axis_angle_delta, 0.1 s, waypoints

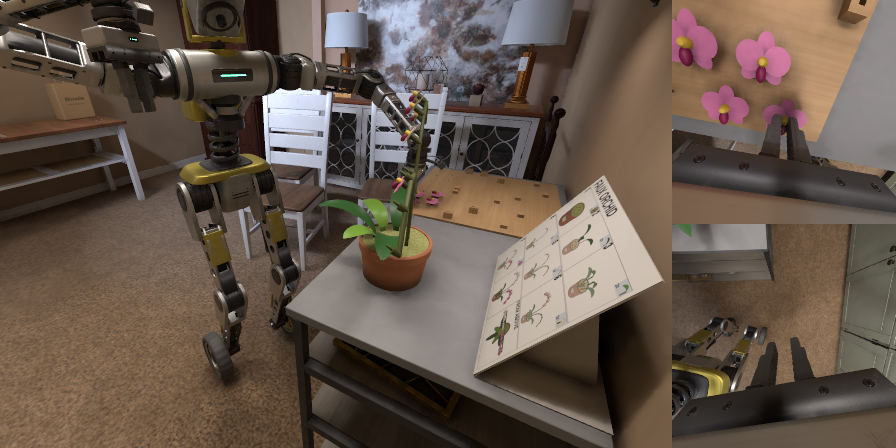R 304 -279 1165, 14 0 -99, 49 -87 7, 19. L 406 488 797, 0 0 -100, 33 -94 0, 10. Base. Camera 1018 -420 1244, -66 59 -46, 66 75 0

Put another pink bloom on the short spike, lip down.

right position: 0.0 0.0 0.1; rotation: 0.85 -0.48 0.21 0.3
left position: 0.0 0.0 1.0; rotation: 0.59 -0.47 0.66 0.5; gripper: 0.0
base: 0.0 0.0 0.0
